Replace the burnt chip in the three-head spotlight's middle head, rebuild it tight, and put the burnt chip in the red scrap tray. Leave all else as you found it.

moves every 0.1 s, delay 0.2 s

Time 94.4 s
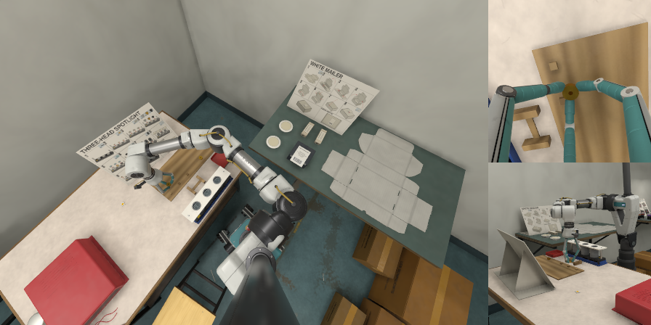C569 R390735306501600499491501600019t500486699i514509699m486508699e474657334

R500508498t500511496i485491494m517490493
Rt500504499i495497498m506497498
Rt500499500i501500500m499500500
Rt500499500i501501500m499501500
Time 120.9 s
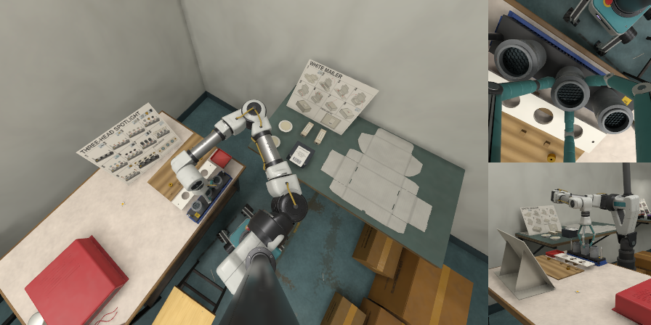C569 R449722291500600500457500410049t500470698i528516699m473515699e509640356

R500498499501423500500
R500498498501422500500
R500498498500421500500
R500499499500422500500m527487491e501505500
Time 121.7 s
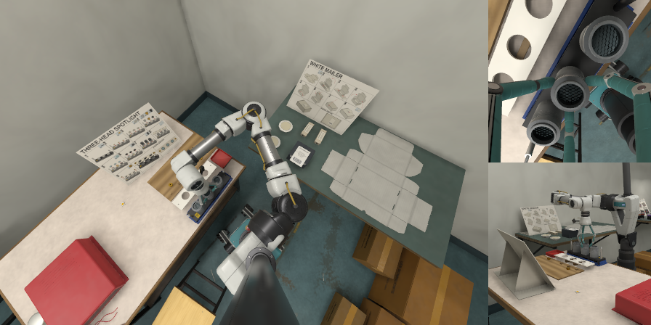C569 R449721291500600499593500462049t500470698i528516699m473515699e509643356

R501498499500421500500
R500498500500422500500i475484492m528488491
R500499500500422500500
R500499500500422501500e505503502
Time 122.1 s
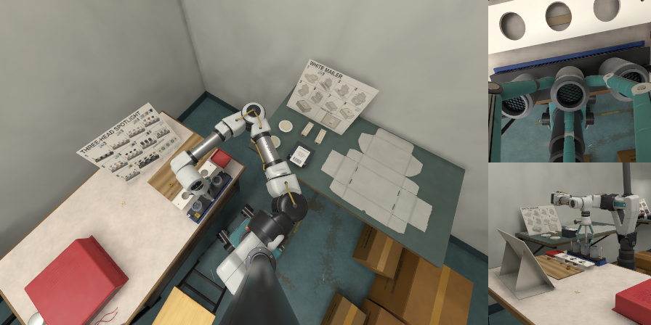C569 R449721291500600500590500544049t500470698i528516699m473515699e509645356

R500499500500422501500
R500498500500422501500
R500498500500422500500
R499499500501422500500
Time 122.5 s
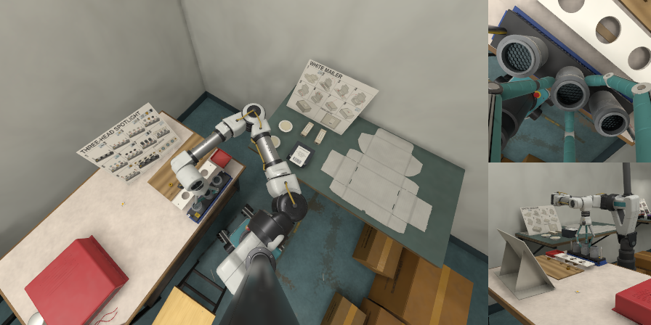C569 R449721291500600500528500596049t500470698i528515699m473515699e509646357

R499499500501421500500e503503502
R499499500500421500500
R499498500500421500500
R499498499500422500500
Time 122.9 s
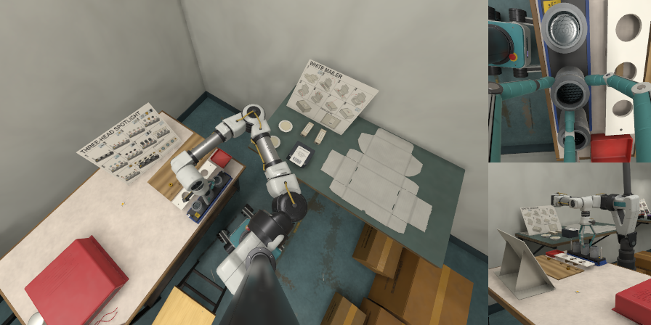C569 R449721292500600500447500585049t500469698i528515699m474515699e509647357

R499498499500422500500i473486492m526488492e503503502
R499499499500422500500t500514497i479490495m520491495
R499499499500422500500t500505499i493496499m507497499
R499499499500426500500t500499500i501500500m499500500
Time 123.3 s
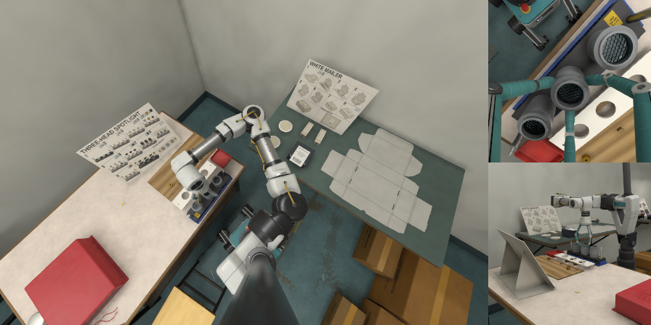C569 R449721291500600500402500518049t500470698i528515699m474516699e509648356

R499499499500445500500t500499500i501500500m499501500
R500499499500471500500t500498500i502500500m499501500e502499500
R500499498500508500500t500498500i502500500m499501500
R500499498500539500500t500494500i504502500m495503500
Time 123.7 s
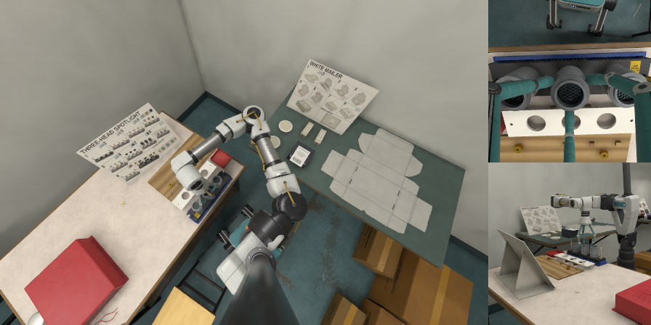C569 R449721291500600500411500455054t500467699i531516700m472516699e509649356

R500499498500560500500i503503500
R500499499500569500500t500496501i502503500
R500499499500573500500m498501500e504497501
R500499499500574500500
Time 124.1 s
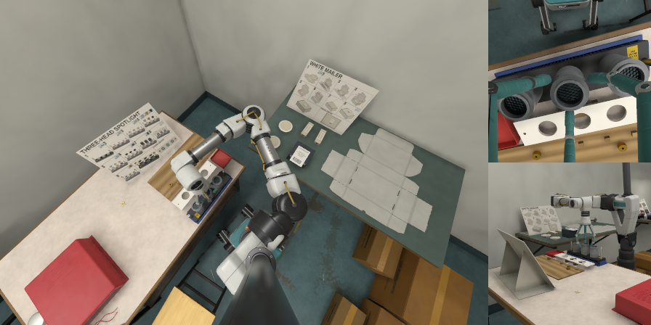C569 R449721291500600500400500502064t500461699i534519700m467519699e509648356

R500499499500574500500
R500499498500574500500
R500499498500574500500e502497501
R500499498500574500500
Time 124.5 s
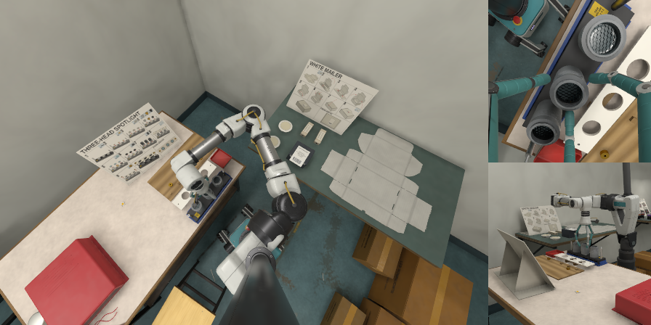C569 R449721292500600500431500572065t500461700i534519699m466519699e509648356

R500499498500574500500
R500499499500574500500
R500499499500574500500e503496500
R500499499500574500500t500503500i497499500m502499500
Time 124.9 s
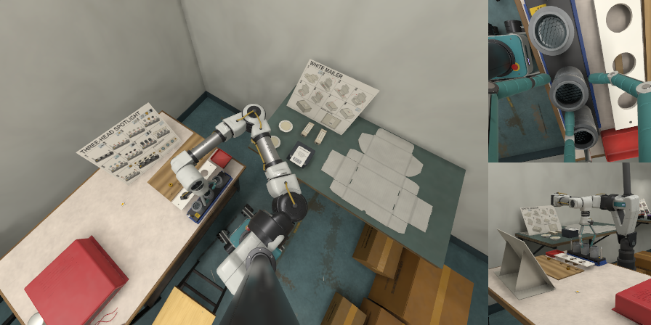C569 R449721291500600500503500600065t500461700i534519699m466519699e509646356

R500499499500574500500t500505500i496498500m504498500
R501499498500571500500t500505500i496498500
R500499499500552500500t500505500i496497500m504498500e503497501
R500499498500531500500t500505500i496497500m504498500
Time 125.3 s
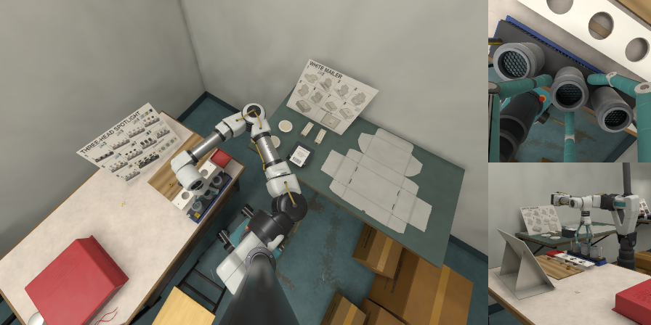C569 R449721292500600500573500569057t500465700i531518700m469518699e509646356

Rt500505500i496497500m504498500
Rt500500499i495498500m499499500
Rt500505499i493497499m505495499
Rt500514496i483491495m515489496
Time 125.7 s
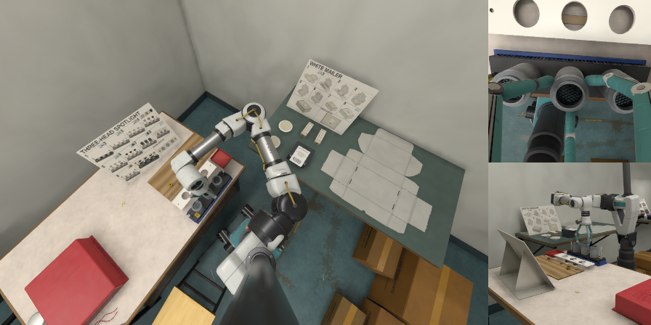C569 R449721291500600500588500547053t500468700i528516700m472518699e509644356

R500499499500496500500t500522494i475486491m526484492
R500499499500479500500t500522494i473485490m526484491
R500499499500458500500i474485491
R501499498501441500500m527484491
